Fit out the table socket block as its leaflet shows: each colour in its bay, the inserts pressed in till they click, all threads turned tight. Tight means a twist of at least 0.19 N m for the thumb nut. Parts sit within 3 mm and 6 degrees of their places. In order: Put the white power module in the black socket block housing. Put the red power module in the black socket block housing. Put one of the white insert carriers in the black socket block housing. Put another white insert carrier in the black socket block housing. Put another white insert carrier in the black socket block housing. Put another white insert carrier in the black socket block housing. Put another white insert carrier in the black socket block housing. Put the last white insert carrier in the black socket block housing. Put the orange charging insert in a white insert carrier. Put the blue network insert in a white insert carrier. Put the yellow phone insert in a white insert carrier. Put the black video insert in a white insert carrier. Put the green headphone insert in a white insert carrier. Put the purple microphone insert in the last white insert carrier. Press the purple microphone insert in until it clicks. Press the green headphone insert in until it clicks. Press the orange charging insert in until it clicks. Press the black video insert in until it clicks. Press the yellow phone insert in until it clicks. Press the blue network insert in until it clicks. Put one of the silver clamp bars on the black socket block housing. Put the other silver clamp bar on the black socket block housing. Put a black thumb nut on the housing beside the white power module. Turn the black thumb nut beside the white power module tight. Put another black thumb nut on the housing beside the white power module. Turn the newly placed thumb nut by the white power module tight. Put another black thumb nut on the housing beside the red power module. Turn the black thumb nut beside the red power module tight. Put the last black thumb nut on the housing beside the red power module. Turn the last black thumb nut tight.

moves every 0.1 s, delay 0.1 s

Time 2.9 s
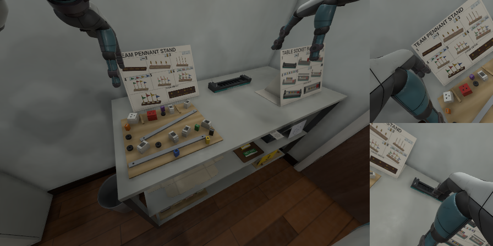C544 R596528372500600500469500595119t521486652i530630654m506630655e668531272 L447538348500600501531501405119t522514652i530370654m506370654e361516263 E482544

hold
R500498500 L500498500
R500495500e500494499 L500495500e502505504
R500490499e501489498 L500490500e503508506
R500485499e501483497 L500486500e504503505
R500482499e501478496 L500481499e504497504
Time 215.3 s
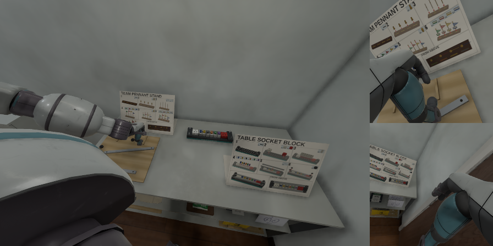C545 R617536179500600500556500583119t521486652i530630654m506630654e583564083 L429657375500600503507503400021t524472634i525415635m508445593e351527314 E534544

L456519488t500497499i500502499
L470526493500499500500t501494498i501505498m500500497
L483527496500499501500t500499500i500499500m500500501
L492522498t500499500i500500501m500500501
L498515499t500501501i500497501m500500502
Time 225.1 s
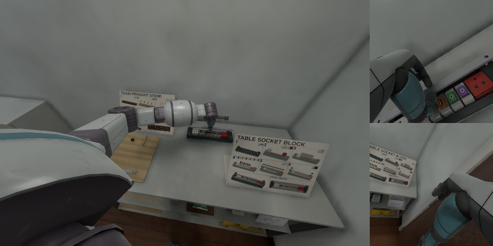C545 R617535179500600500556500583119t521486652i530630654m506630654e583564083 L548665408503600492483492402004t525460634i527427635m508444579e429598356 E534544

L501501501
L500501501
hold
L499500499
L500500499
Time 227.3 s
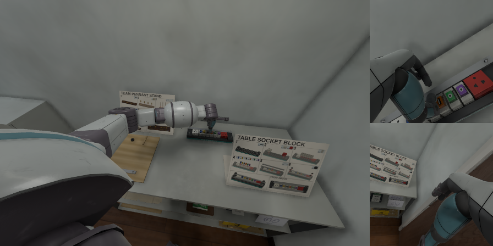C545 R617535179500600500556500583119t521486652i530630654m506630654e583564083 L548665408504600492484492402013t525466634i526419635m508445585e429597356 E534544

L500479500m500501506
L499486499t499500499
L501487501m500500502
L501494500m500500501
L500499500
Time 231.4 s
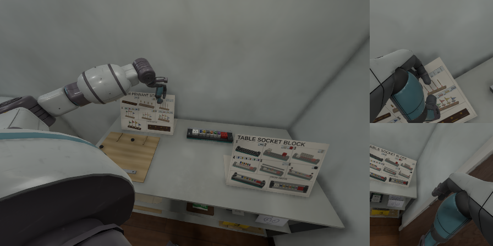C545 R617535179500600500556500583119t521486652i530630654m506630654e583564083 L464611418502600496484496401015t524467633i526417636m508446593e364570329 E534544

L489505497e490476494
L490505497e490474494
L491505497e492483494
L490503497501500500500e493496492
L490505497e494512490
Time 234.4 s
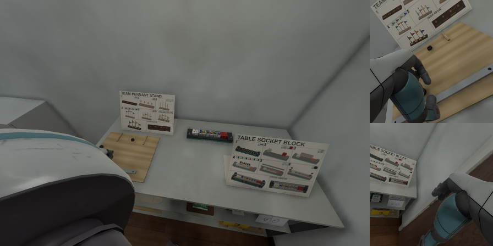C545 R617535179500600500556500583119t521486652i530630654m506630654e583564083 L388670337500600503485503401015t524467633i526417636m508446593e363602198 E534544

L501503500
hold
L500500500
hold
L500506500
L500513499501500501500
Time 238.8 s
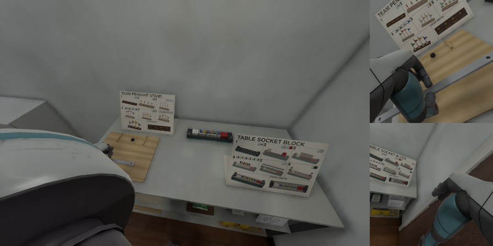C544 R617536179500600500556500583119t521486652i530630654m506630654e583564083 L394658345500600504485503401004t524460633i527428635m509444578e358605211 E534544

L531481553
L533481551500500500500
L534481550
L535481549
L537481548
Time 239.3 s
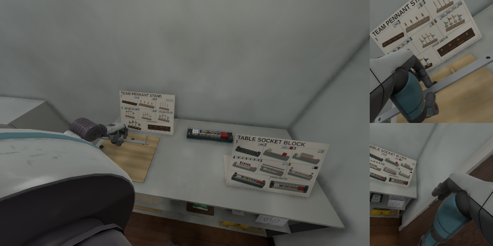C545 R617535179500600500556500583119t521486652i530630654m506630654e583564083 L409649370500600503486503401004t524460633i527428635m509444578e355612241 E534544

L539481546
L541480544e504494568
L543479541e506489567
L546478537e510487565
L549478533501500499500e513485562
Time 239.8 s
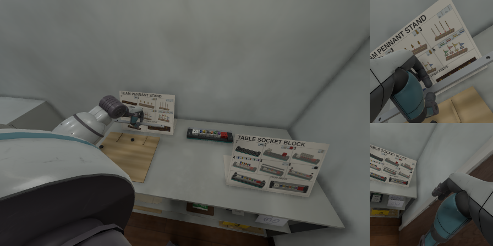C545 R617535179500600500556500583119t521486652i530630654m506630654e583564083 L433637397500600502486502401004t524460633i527428635m509444578e358609286 E534544

L548479527
L545481521
L544482516e516483545
L543484511e515482541
L541485507e519491535
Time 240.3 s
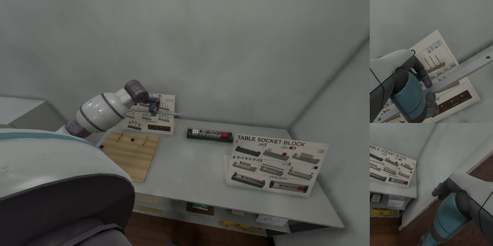C545 R617536179500600500556500583119t521486652i530630654m506630654e583564083 L459626410500600503487503401004t524460633i527428635m509444578e367599315 E534544

L543488505500500499500
L548493503
L552500500
L554514496500500499500
L555524493
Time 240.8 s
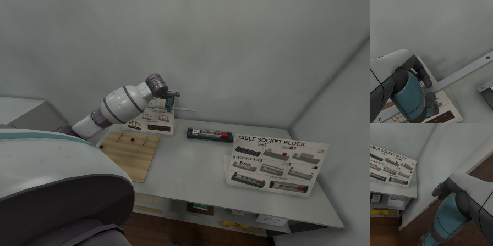C545 R617535179500600500556500583119t521486652i530630654m506630654e583564083 L481622411501600503487503401004t524460633i527428635m509444578e381604327 E534544

L555530490501500499500
L553531488
L552532486
L552532484
L552532483
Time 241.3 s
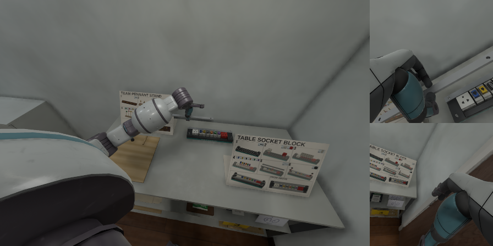C545 R617535179500600500556500583119t521486652i530630654m506630654e583564083 L513640405502600503487503401004t524460633i527428635m509444578e411623331 E534544

L552531482e541521496
L548529483e538517495
L543527484e534516494
L535524486e528514493
L527520489500500499500e521511493
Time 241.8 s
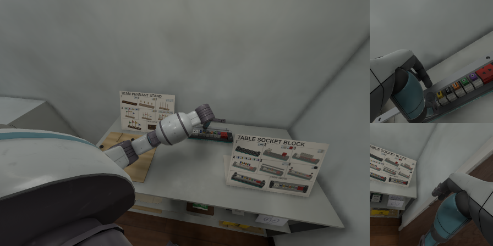C545 R617536179500600500556500583119t521486652i530630654m506630654e583564083 L538655398502600503487503401004t524460633i527428635m509444578e428632329 E534544

L517513494
L508511496
L503506498
hold
hold
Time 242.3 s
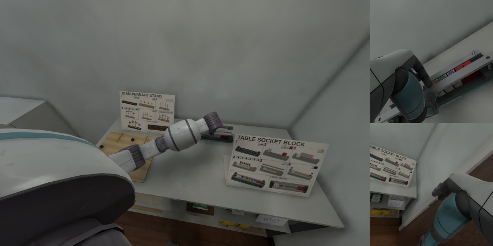C545 R617536179500600500556500583119t521486652i530630654m506630654e583564083 L546662394502600503487503401004t524460633i527428635m509444578e435635327 E534544

hold
L499502500502500500500
L499504500504500499500
L500505498505500499500
L500505498505500499500
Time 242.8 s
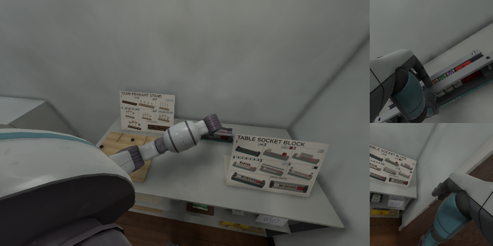C545 R617536179500600500556500583119t521486652i530630654m506630654e583564083 L546664394503600508487508401004t524460633i527428635m509444578e434636325 E534544

L500504499504500500500
L499503500503500500500
hold
hold
hold
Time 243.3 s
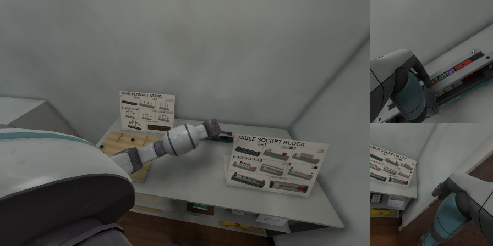C545 R617536179500600500556500583119t521486652i530630654m506630654e583564083 L546665394504599512487513402004t524460633i527428635m509444578e432637324 E534544

L501502500
L501503500
L501503500
hold
L500501500
L499500500
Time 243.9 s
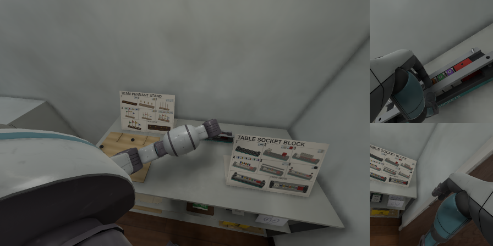C545 R617536179500600500556500583119t521486652i530630654m506630654e583564083 L546666394504599512487513402004t524460633i527428635m509444578e433637324 E534544

L499500499
L500500499
L500501499
L501501500
hold
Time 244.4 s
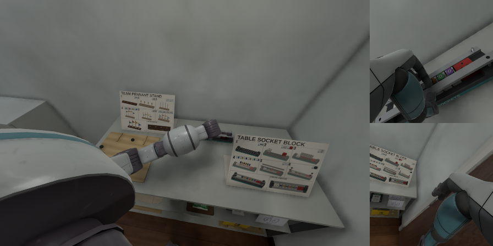C545 R617536179500600500556500583119t521486652i530630654m506630654e583564083 L546667394504599512487513402004t524460633i527428635m509444578e432638323 E534544

L500500501
hold
L499500500
hold
L500500500
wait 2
Lt501492497i502508496
Lt500501500i500501500
L500500500i500499500
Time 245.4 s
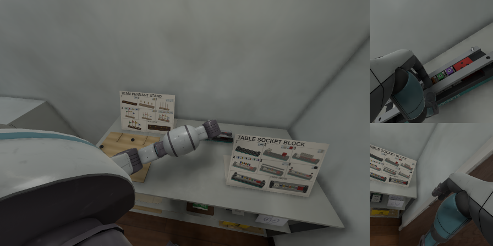C545 R617536179500600500556500583119t521486652i530630654m506630654e583564083 L546667394504599512487513402004t524460633i527428635m509444578e432638323 E534544

Lt500501500
Lt500502500i499495500m500501503
L500498500t500505500i499493500m500501507
L499489501t500508501i499490500m500500507
L498479504t500505500i499493500m500500508
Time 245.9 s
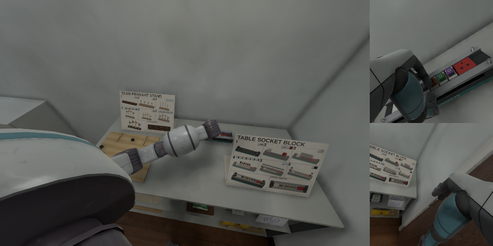C545 R617536179500600500556500583119t521486652i530630654m506630654e583564083 L546666394504599512487513402010t524464633i526422635m509446583e432637324 E534544

L493475513t500502500m500500507e496489513
L489479519m500500506
L489487519
L492495514
L496498508
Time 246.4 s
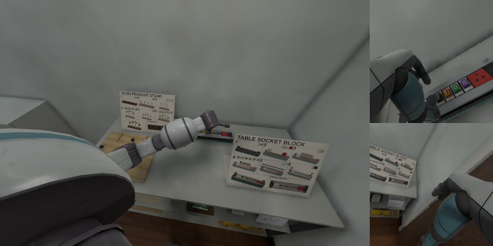C545 R617536179500600500556500583119t521486652i530630654m506630654e583564083 L542657401504599512487513402016t524468634i525416635m509445592e431633328 E534544

hold
hold
hold
hold
Lt501503504i499495506
Lt501515515i497481516
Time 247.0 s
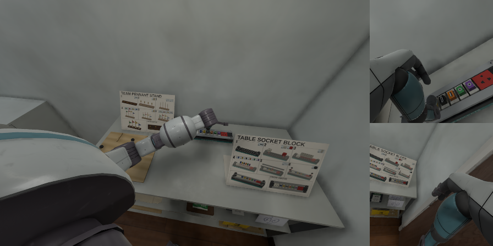C545 R617536179500600500556500583119t521486652i530630654m506630654e583564083 L541656403504599512487513402017t524468634i525416636m509445592e430633329 E534544

Lt499529519i496465517
Lt500537513i498466510
Lt499530504i500476501
Lt498517498
Li500497499
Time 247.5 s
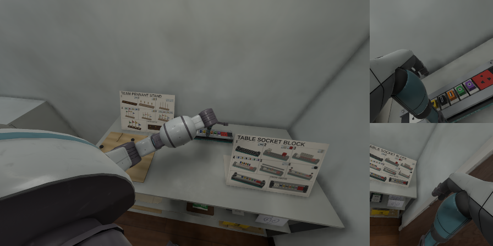C545 R617536179500600500556500583119t521486652i530630654m506630654e583564083 L541656403504599512487513402082t524511653i522372653m509445592e430633329 E534544

hold
Lt499501500
hold
hold
hold
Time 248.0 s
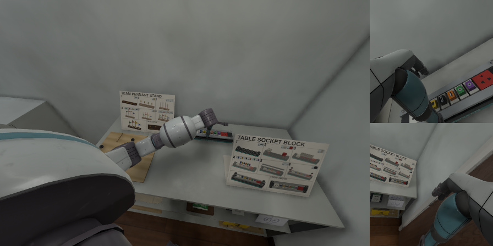C545 R617536179500600500556500583119t521486652i530630654m506630654e583564083 L541656403504599512487513402085t521514652i522372653m509445592e430633329 E534544

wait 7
L498500500t500496501i500501500
L489498499500499500500t500492501i500504501
L476495498500497500500t500490501i500506501
L460492496499495500500t500489500i500506500
L447489496499494500500t500490500i500506499e456489494
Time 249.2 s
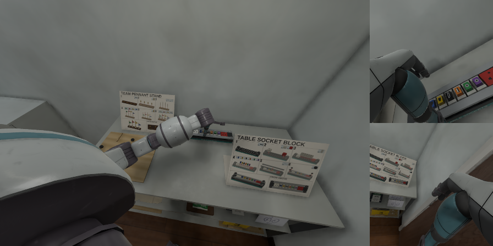C545 R617536179500600500556500583119t521486652i530630654m506630654e583564083 L531654402503599512492512401067t522502653i522384656m509445592e421632327 E534544

L439487495498493500500t499489500i499504498
L436487495498493501500t500489500
L436488494498493501500t500489500i500504499
L436489495498492501500t500489500i500507500e448476487
L435492495498492501500t500490500i500509500
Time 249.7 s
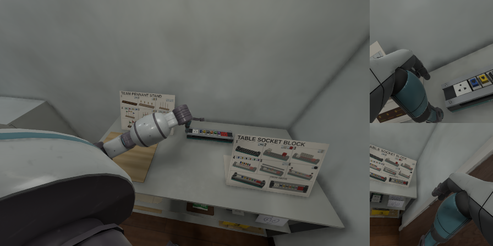C545 R617536179500600500556500583119t521486652i530630654m506630654e583564083 L497648399502599510505510401047t521485653i521392655m509445592e393622321 E534544

L435494495498492501500t500491500i500510500
L436499494498492501500t500491500i500511500
L439502495498493501500t500492500i501511500
L442505495498493501500t500493500i501511500
L446506495498493500500t500499500i500505500e472495464
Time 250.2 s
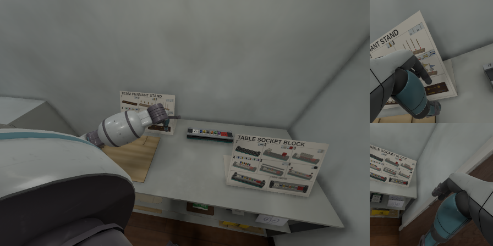C545 R618536180500600500556500583119t521486652i530630654m506630654e583564083 L463648396500600507518507402025t521472653i522409655m509445592e367607308 E534544

L445508495498493500500t500498500i500505500e487521449
L439511495498493501500t500497499i500505499e488520447
L435510495499492501500t500501500i500501500e483504453
L434511494499492501500t500499500i500502500e481496456
L437511495499493501500t501493499i501508499m500500498e485496459
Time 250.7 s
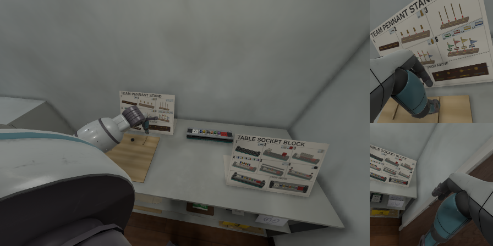C545 R617535179500600500556500583119t521486652i530630654m506630654e583564083 L430652393501600504531504405021t521471653i522413655m509445592e358611281 E534544

L442515495499493501500t500499500i500501500m500500501e489498463
L451518496499493501500e493500470
L463522496499495501500
L477522498
L489519499500499501500
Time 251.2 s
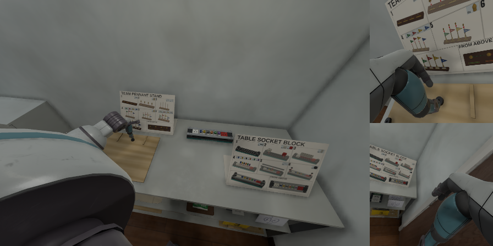C545 R617536179500600500556500583119t521486652i530630654m506630654e583564083 L407662391500600502540502408019t522469653i522414655m509445593e355611268 E534544

L497513500
hold
hold
hold
hold
L501507500
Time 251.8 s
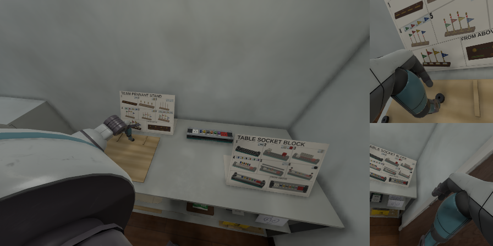C545 R617536179500600500556500583119t521486652i530630654m506630654e583564083 L406666391499600502540502409019t521470653i522414655m509445593e355612265 E534544

L502514500
L501517500e503504499
L500516500e502503499
L500513499e502503498
L500509499e502503498
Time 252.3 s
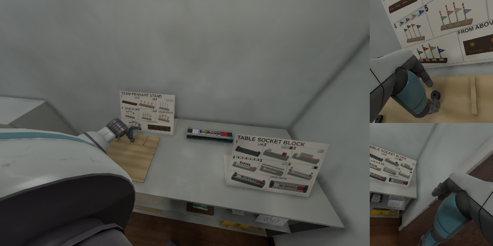C545 R617536179500600500556500583119t521486652i530630654m506630654e583564083 L406673391499600502540502409019t521470653i522414655m509445593e357615265 E534544

L500504500e501502499
Le500500500
hold
Lt500501500
hold
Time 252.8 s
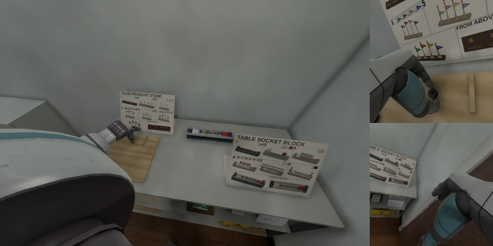C545 R617536179500600500556500583119t521486652i530630654m506630654e583564083 L406675391499600502540502409019t522470653i522414655m509445593e357615265 E534544

hold
Lt499498500i500503500
Lt500497500i501504500
Lt500496500i501505500
Li501504500
Lt500497500i500504500
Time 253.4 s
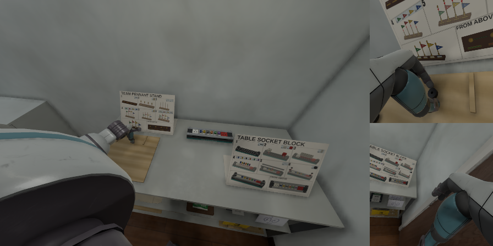C545 R617536179500600500556500583119t521486652i530630654m506630654e583564083 L406675391499600502540502409014t522467653i524419655m509445593e357615265 E534544

Lt500497500i500504500
Lt500496500i500504500
Li500504500
Lt499500500i500501500
Lt500496499i501504499m500500498
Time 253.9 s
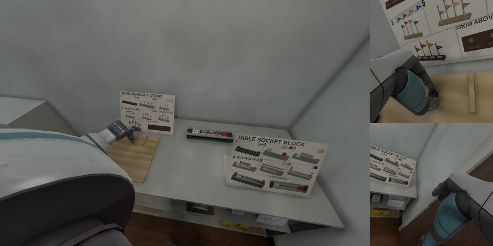C545 R617536179500600500556500583119t521486652i530630654m506630654e583564083 L406675391499600502540502409010t522465653i523423655m509445593e357615265 E534544

Lt500492498i501508498m500501496
Lt501490497i502510497
L500494500i501509497m500500496
L500483501t501490498i501510497m500500496
L503468504m500500496
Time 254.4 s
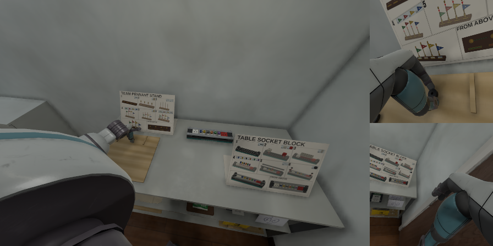C545 R617536179500600500556500583119t521486652i530630654m506630654e583564083 L406673390499600502540502409008t521464652i524425654m509446588e357615265 E534544

L510454510500501500500m500500496e494487520
L518447518500503500500e494483532
L526448526499505500500t502490498m500500496e497481545
L532451531499505500500e501481552
L535454534500506500500m500500496e504477556
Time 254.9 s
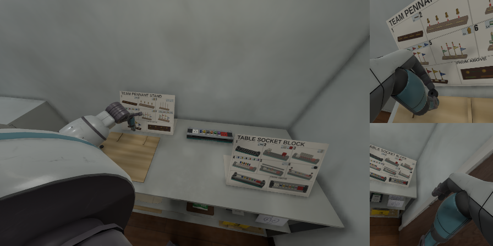C544 R617536179500600500556500583119t521486652i530630654m506630654e583564083 L417645401500600502535502406008t521463653i524425655m509446582e355605283 E534544

L537455534500507500500e505473555
L538455531500507500500m500499498e507468555
L538456528500506499500
L537459524500506499500
L535463521500506499500
